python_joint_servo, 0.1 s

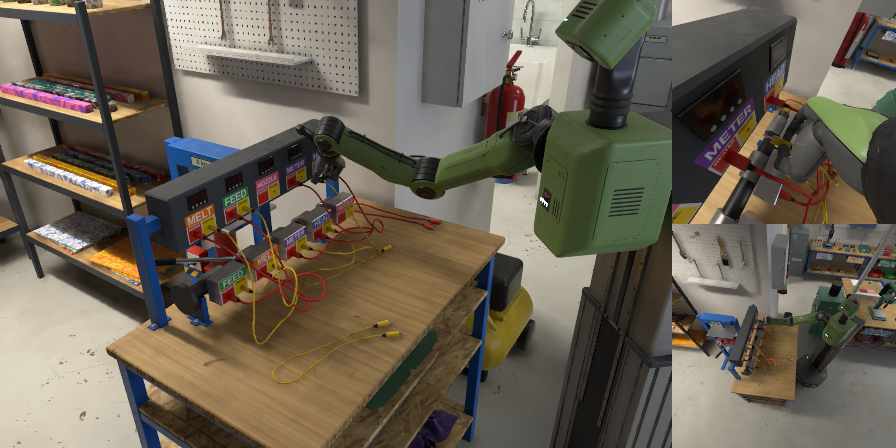R joints 38 43 81 -113 111, 522 -566 213, 39 -13 -91, -60 -79 -15, 0, tips 19 36 106, 19 56 107, 7 46 62, -10 44 55. Torso joints 793. Base. Camera 633 880 855, -9 -88 -47, -99 13 -3
arm.servo_j([0.655, 0.746, 1.412, -1.977, 1.942])
arm.gripper.move(0.000)
arm.move_thumb(0.019, 0.036, 0.106)
arm.move_index(0.019, 0.056, 0.107)
arm.move_middle(0.007, 0.046, 0.062)
arm.move_ring(-0.010, 0.044, 0.055)
torso.move(0.793)
base.move(0.000, 0.000, 0.000)

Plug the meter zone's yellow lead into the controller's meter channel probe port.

arm.servo_j([0.744, 0.726, 1.266, -1.970, 1.933])
arm.move_thumb(0.021, 0.053, 0.096)
arm.move_index(0.023, 0.039, 0.095)
arm.move_middle(0.007, 0.045, 0.062)
arm.move_ring(-0.010, 0.043, 0.056)
